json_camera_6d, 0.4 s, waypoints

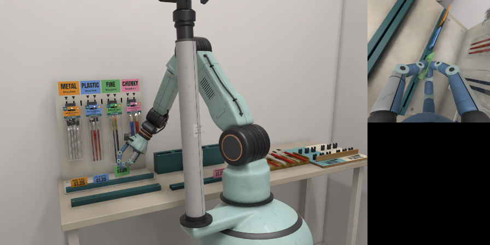R -258 182 1275, -58 81 -5, -40 -23 89, 0, tips 0 -10 146, 5 4 146, -6 4 145. Base. Camera 1410, -1 -98 -20
{"arm": {"position": [-0.258, 0.182, 1.275], "rotation": [-0.709, -0.538, -0.456, -0.396, -0.232, 0.889], "gripper": 0.000, "thumb": [0.000, -0.010, 0.146], "index": [0.005, 0.004, 0.146], "middle": [-0.006, 0.004, 0.145]}, "base": [0.000, 0.000, 0.000]}

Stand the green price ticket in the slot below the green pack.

{"arm": {"position": [-0.258, 0.184, 1.276], "rotation": [-0.708, -0.539, -0.456, -0.394, -0.235, 0.889], "gripper": 0.009, "thumb": [0.000, 0.007, 0.136], "index": [-0.013, -0.008, 0.131], "middle": [0.013, -0.008, 0.130]}, "base": [0.000, 0.000, 0.000]}
